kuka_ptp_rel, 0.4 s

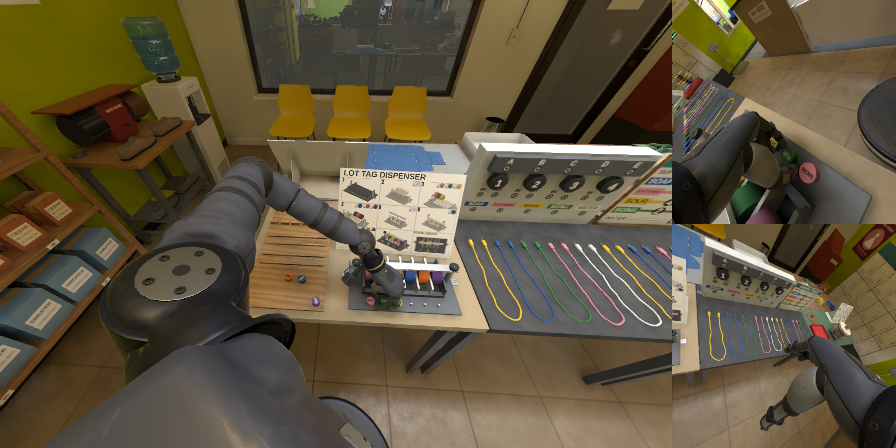R joints 110 54 -73 103 -99 95 -133, 532 -255 505, 0 0 -100, 100 0 0, 96, tips 15 -12 123, 21 106 124, 4 106 125, -13 107 122, -28 104 102. L joints 73 55 -113 103 100 -25 -45, 430 180 28, 0 0 -100, -23 97 0, 19, tips 15 -23 124, 15 -71 125, 6 -43 74, -10 -41 64, -22 -39 59. Torso joints 766. Base. Head 46 45. Camera 107 58 680, 49 50 -71, 72 -70 0

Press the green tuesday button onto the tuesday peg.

R: PTP_REL {A1 -0.04, A2 -0.01, A3 -0.02, A4 -0.10, A5 -0.02, A6 -0.05, A7 -0.08}
L: PTP_REL {A1 1.94, A2 -0.41, A3 0.18, A4 1.46, A5 -1.79, A6 -1.24, A7 3.73}
L: SET_ring({ring_x 0.0, ring_y 1.0, ring_z 0.7})
